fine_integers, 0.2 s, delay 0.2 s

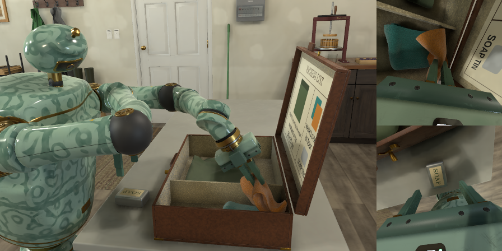R 303 22 132, 0 0 -100, -11 -99 0, 92. L 686 -56 136, 55 0 -84, 84 -1 55, 9. Base. Camera 636 -835 546, -15 94 -31, 99 15 -4
30331,2183,13237,31357,-1657,6,9166,68584,-5577,13581,19028,18862,5635,922,0,0,0

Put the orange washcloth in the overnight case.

30327,2197,13234,31351,-1655,7,9166,65458,-5613,10456,19235,19116,5328,280,0,-7,2
